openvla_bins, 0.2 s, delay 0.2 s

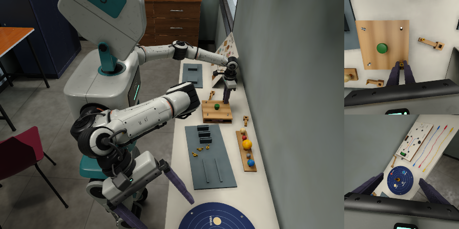R -14 247 599, 55 74 40, -81 58 4, 128. L 328 -85 1483, 1 75 66, -11 -66 74, 15. Base. Camera 986, -1 -75 -67

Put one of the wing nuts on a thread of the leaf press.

128 128 128 128 128 128 255 128 128 128 128 128 128 85 128 128 128
